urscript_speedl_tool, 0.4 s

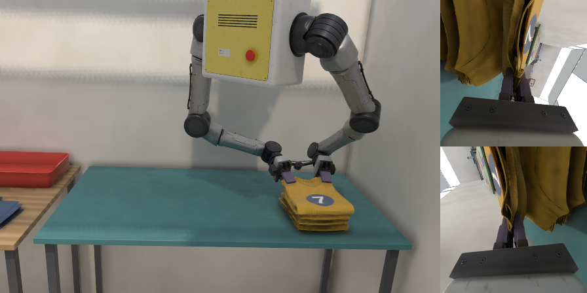R 442 559 1450, 0 40 -92, -8 91 40, 7. L 295 557 1421, 34 40 -85, 8 -91 -40, 8. Base. Camera 668, 1 29 96, 100 -5 0

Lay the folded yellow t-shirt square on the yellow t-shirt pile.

speedl(in_tool([0.001, 0.040, -0.003, 0.18, -0.02, 0.02]), a=5) # right
rq_move(240) # right
speedl(in_tool([0.003, -0.040, -0.003, -0.18, 0.02, -0.05]), a=5) # left
rq_move(241) # left
set_base([0.000, 0.000, 0.000])
